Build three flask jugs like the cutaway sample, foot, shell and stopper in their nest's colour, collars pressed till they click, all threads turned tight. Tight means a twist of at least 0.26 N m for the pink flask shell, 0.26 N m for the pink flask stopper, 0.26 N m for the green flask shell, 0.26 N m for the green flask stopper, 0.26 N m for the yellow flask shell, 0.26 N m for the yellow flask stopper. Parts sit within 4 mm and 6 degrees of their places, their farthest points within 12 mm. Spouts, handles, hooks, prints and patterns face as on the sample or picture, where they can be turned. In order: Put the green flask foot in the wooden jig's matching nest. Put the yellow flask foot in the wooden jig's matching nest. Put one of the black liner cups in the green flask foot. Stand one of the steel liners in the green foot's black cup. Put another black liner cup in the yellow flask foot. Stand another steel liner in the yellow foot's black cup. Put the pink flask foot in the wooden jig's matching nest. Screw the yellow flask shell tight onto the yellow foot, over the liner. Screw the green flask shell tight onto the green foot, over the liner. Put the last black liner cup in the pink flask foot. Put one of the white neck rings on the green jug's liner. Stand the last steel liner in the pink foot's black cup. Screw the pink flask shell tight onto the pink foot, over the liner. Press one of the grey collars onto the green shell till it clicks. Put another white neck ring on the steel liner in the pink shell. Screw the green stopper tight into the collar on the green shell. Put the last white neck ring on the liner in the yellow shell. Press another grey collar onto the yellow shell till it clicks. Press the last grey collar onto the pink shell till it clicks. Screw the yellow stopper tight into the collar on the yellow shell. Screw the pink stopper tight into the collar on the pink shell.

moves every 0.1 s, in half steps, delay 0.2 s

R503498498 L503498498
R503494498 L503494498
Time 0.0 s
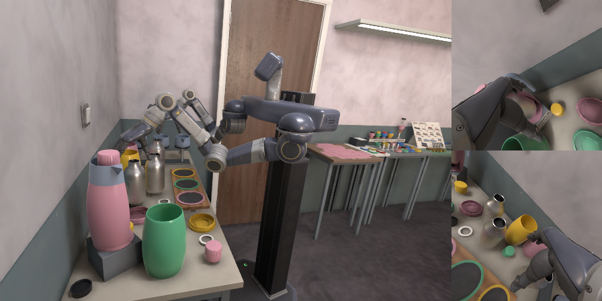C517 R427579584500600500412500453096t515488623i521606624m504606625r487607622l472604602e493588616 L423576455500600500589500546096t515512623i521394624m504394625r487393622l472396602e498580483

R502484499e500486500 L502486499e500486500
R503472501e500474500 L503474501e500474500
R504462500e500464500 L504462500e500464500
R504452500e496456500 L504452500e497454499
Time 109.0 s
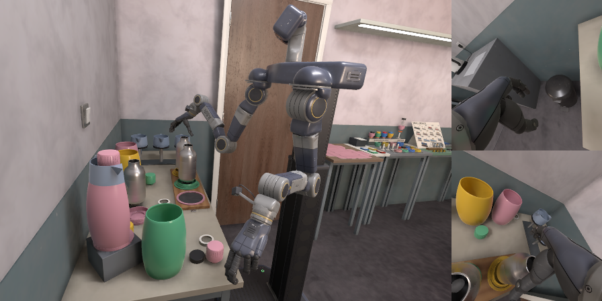C517 R440586601499600501406499535096t515477617i521619616m504618618r487619614l472614595e508585556 L519622381500600500559500581058t515490624i524416625m506416625r490460566l479461559e583590459

R478500395497484499500t499500500
R478498395500484500500t501503502m500499501
R478498395500486500500t501502502
R478498395498486501500t500502501
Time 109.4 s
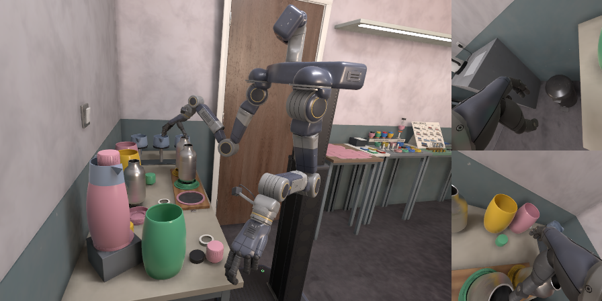C517 R435586578499600501403499524096t514474615i521616618m504617619r487617615l472614595e511587550 L519622381500600500559500581058t515490624i524416625m506416625r490460566l479461559e583590459

R478498395498486501500t500503501i500498501m500499500
R478498395500486500500t500510503i500494502m500497501
R478498395500486500500t500500501i500501500m500501500
R478498395498484501500i500502499m500501500
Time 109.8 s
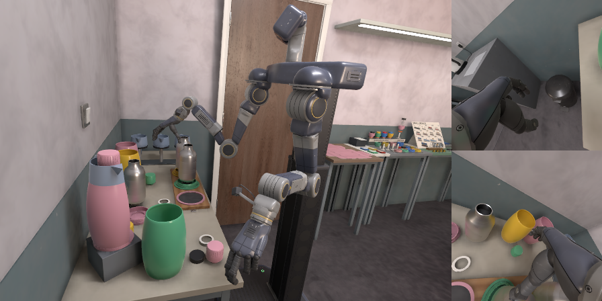C517 R429585554499600500401499514096t515478617i521615618m504616619r487617615l472614595e512587546 L519622381500600500559500581058t515490624i524416625m506416625r490460566l479461559e583590459

R478500395500484500500t500496499i500503499
R478500395500486500500
R478498395498486501500
R479498397498486501500
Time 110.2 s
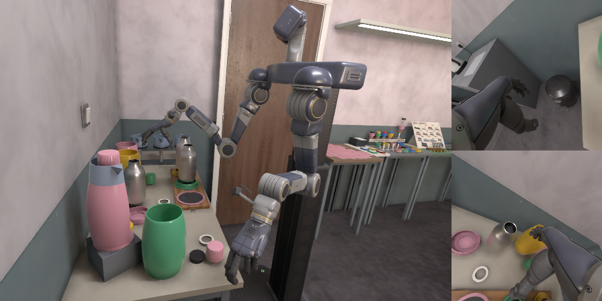C517 R423586531500600501400500502096t515478618i521616618m504616619r487617615l472614595e509585541 L519622381500600500559500581058t515490624i524416625m506416625r490460566l479461559e583590460

R478502400498486501500
R480510408500486500500
R482518416500486500500
R486532430498486501500
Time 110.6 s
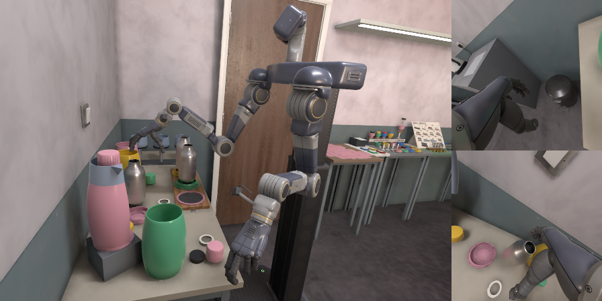C517 R418586508500600500400500491096t515478618i521616618m504616619r487617615l472614595e503581535 L519622381500600500559500581058t515490624i524416625m506416625r490460566l479461559e583590460

R488546442498484501500
R492558457499484503500
R494570469499486503500
R496586481498486501500
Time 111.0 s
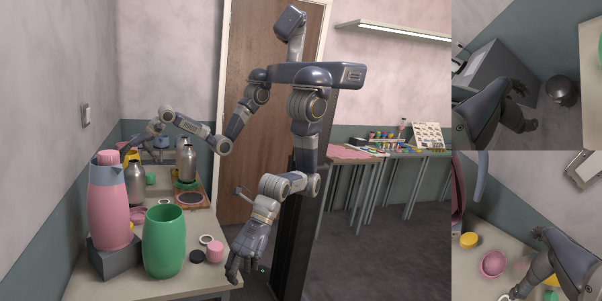C517 R414595493500600500402500480096t515478618i521616618m504616619r487617615l472614595e501579531 L519622381500600500559500581058t515490624i524416625m506416625r490460566l479461559e583590460

R500596491498486501500
R500602500500486500500
R500606504500486500500
R502608503498486501500
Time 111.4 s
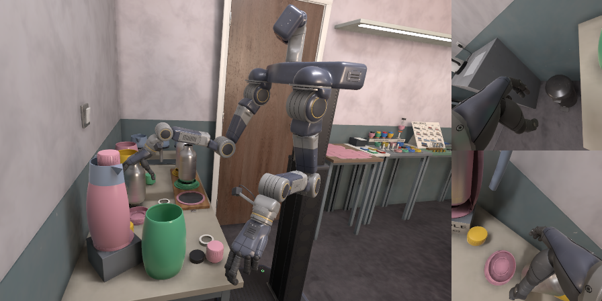C517 R413614488499600500405500469096t515478618i521616618m504616619r487617615l472614595e505581533 L519622381500600500559500581058t515490624i524416625m506416625r490460566l479461559e583590460

R502606503498486501500
R501590502498490501500
R501570502501494502500
R501540502501496502500
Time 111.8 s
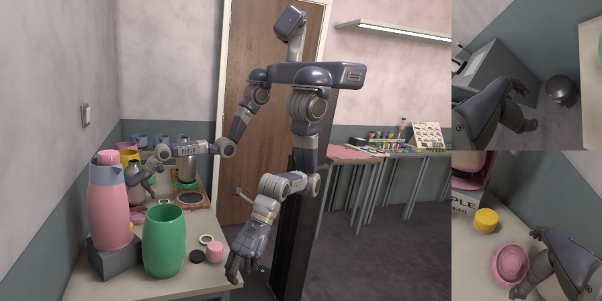C517 R413638489500600500409500459096t515478618i521616618m504616619r487617615l472614595e507583535 L519622381500600500559500581058t515490624i524416625m506416625r490460566l479461559e583590460

R501512502
R503500501
R503498501
hold
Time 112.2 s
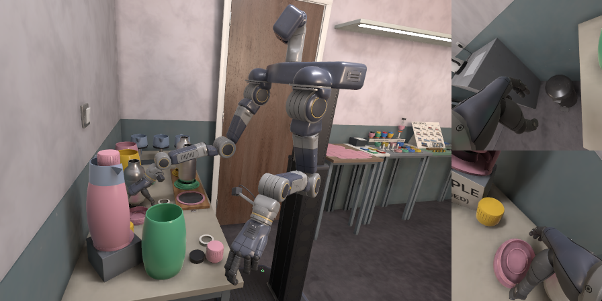C517 R413646489499600500410500457096t515478618i521616618m504616619r487617615l472614595e506582535 L519622381500600500559500581058t515490624i524416625m506416625r490460566l479461559e583590460

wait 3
R501498502
hold
hold
R502508503
R504516503499500498500
R504522503
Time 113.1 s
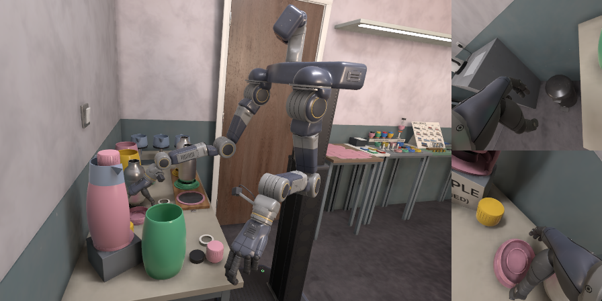C517 R413646489499600500410499457096t515478618i521616618m504616619r487617615l472614595e506582535 L519622381500600500559500581058t515490624i524416625m506416625r490460566l479461559e583590460

R503524501
R503520501
R501512502
R501506502
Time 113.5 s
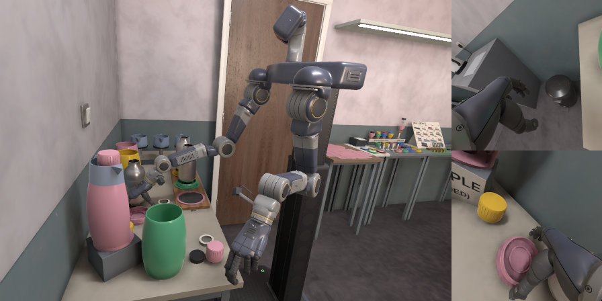C517 R413650489500600500410500457096t515478618i521616618m504616619r487617615l472614595e505582535 L519622381500600500559500581058t515490624i524416625m506416625r490460566l479461559e583590460

hold
hold
Rt500504503i500496503m500496503r500497502l500496503
Rt500512506i500488507m500489506r500490506l500489508
Rt500513505i500487506m500488505r500490506
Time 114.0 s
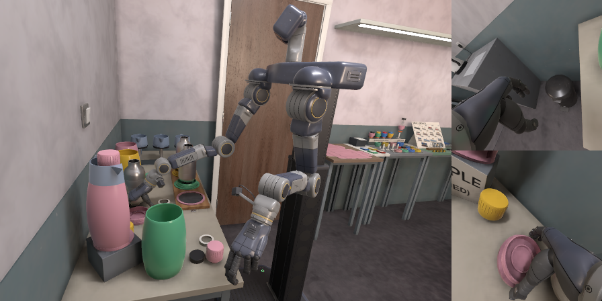C517 R413652489500600500410500457096t515478618i521616618m504616619r487617615l472614595e504581535 L519622381500600500559500581058t515490624i524416625m506416625r490460566l479461559e583590460

Rt500509503i500492504m500495503r500490504
Ri500498501m500501500l501497502
Rt500515504i500495501m500500499
Rt501523505i500489503m500495500
